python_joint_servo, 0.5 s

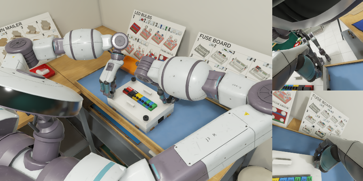R joints 145 41 -107 121 68 -97 121, 699 -140 95, 0 2 -100, 75 -67 -1, 15, tips 22 40 153, 34 75 154, 9 75 154. L joints 132 39 -93 98 128 -105 -115, 636 140 95, 0 -3 -100, 100 4 0, 14, tips 21 -40 153, 34 -75 154, 8 -74 154. Torso joints 276. Camera -44 -398 824, 66 38 -65, 46 -89 -6
right.servo_j([2.532, 0.715, -1.869, 2.115, 1.185, -1.686, 2.104])
right.gripper.move(0.015)
right.move_thumb(0.022, 0.040, 0.153)
right.move_index(0.034, 0.075, 0.154)
right.move_middle(0.009, 0.075, 0.154)
left.servo_j([2.302, 0.685, -1.631, 1.710, 2.235, -1.840, -2.005])
left.gripper.move(0.014)
left.move_thumb(0.021, -0.040, 0.153)
left.move_index(0.034, -0.075, 0.154)
left.move_middle(0.008, -0.074, 0.154)
torso.move(0.276)

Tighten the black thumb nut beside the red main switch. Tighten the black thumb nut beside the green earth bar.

right.servo_j([2.538, 0.777, -1.877, 2.158, 1.104, -1.555, 1.851])
right.gripper.move(0.018)
right.move_thumb(0.023, 0.038, 0.153)
right.move_index(0.034, 0.077, 0.154)
right.move_middle(0.008, 0.076, 0.154)
left.servo_j([2.394, 0.723, -1.755, 1.721, 2.318, -1.668, -1.841])
left.gripper.move(0.018)
left.move_thumb(0.021, -0.038, 0.153)
left.move_index(0.034, -0.077, 0.154)
left.move_middle(0.008, -0.076, 0.154)
torso.move(0.277)
